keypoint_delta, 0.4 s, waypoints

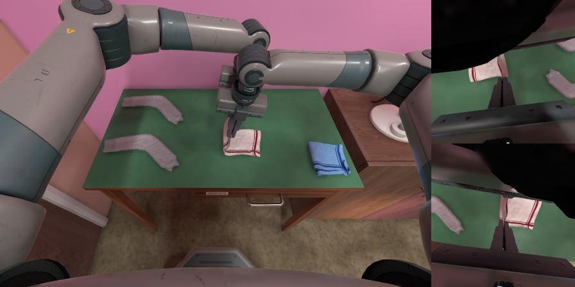R 52 505 402, -12 99 7, 99 12 -7, 3. L 58 502 490, -13 99 -3, -99 -13 8, 3. Base. Head 0 54. Camera 709, 0 82 58, 100 0 0

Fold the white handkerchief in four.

R538509495491497504481498504 L540509497491498501482499501 B500500500
